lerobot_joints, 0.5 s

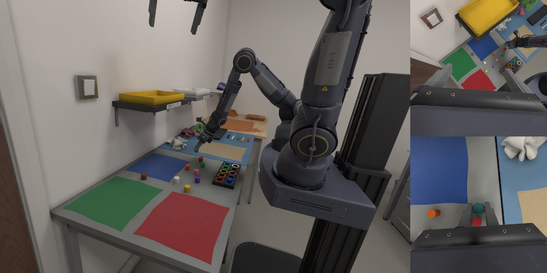R joints -30 61 -43 111 -43 -17 55, 532 -190 78, 50 0 -87, 0 -100 0, 24. L joints -5 6 0 61 4 89 -44, 476 245 606, 40 -40 -82, -70 -71 0, 110. Torso joints 540. Base. Camera 200 780 480, 27 -91 -31, -95 -31 8
{"right_j1.pos": -30.5, "right_j2.pos": 60.9, "right_j3.pos": -42.6, "right_j4.pos": 111.2, "right_j5.pos": -43.3, "right_j6.pos": -16.9, "right_j7.pos": 55.0, "right_grip.pos": 22, "left_j1.pos": -4.6, "left_j2.pos": 6.3, "left_j3.pos": 0.0, "left_j4.pos": 60.7, "left_j5.pos": 3.8, "left_j6.pos": 88.6, "left_j7.pos": -43.8, "left_grip.pos": 100, "t1.pos": 539.8, "forward.pos": 0.0, "left.pos": 0.0, "turn_left.pos": 0.0}

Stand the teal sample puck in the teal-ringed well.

{"right_j1.pos": -42.6, "right_j2.pos": 65.3, "right_j3.pos": -51.7, "right_j4.pos": 133.0, "right_j5.pos": -30.1, "right_j6.pos": -35.3, "right_j7.pos": 48.3, "right_grip.pos": 17, "left_j1.pos": -4.6, "left_j2.pos": 6.5, "left_j3.pos": 0.1, "left_j4.pos": 60.3, "left_j5.pos": 3.7, "left_j6.pos": 88.8, "left_j7.pos": -43.7, "left_grip.pos": 100, "t1.pos": 538.3, "forward.pos": 0.0, "left.pos": 0.0, "turn_left.pos": 0.0}
